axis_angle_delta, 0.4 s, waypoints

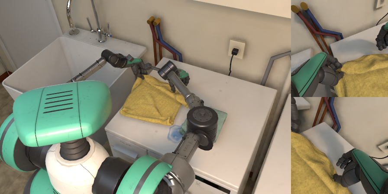R 676 20 887, 1 0 -100, 100 4 1, 24, tips 15 27 124, 21 66 125, 4 66 125, -12 67 121, -27 69 110. L 678 201 882, 0 -38 -92, -100 5 -2, 0, tips 16 -44 122, 22 -57 125, 4 -54 124, -12 -51 122, -28 -54 109. Base. Camera -197 -417 1831, 57 40 -71, 50 -86 -9

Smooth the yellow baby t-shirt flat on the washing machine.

right position: 0.0 0.2 -1.0; rotation: -0.41 -0.26 -0.87 0.1; thumb: 0.0 0.0 0.0; index: 0.0 0.0 0.0; middle: 0.0 0.0 0.0; ring: 0.0 0.0 0.0; little: 0.0 0.0 0.0
left position: 0.0 0.0 0.0; thumb: 0.3 -2.6 -1.4; index: -0.2 1.8 -0.8; middle: 0.1 0.5 -0.3; ring: 0.0 -0.1 0.0; little: 0.0 0.0 0.0
base: 0.0 0.0 0.0
